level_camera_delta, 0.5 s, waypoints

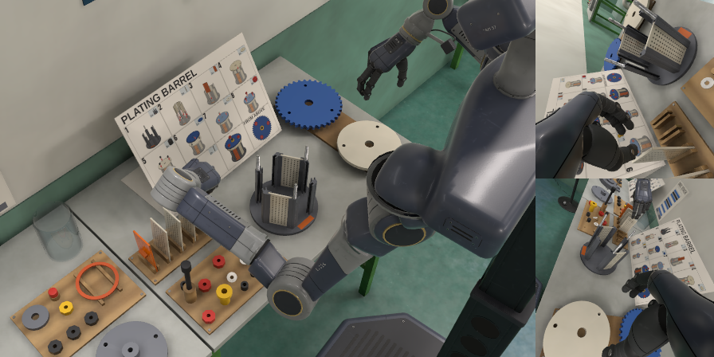R 304 1096 1152, 0 100 0, -91 0 -40, 84, tips 15 -3 124, 24 96 125, 6 96 125, -10 40 66, -21 39 60. L -136 1178 879, -30 92 26, -65 1 -76, 20, tips 15 -29 125, 24 -64 126, 7 -65 125, -10 -40 66, -21 -39 60. Base. Camera 1331, 2 78 62, 100 -2 0

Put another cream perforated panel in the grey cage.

R501500500500500500501t500500500i500500500m500500500l500500500 L472502496504508506500t500500500i500500500m500500500r500500499l500500500 B500500500
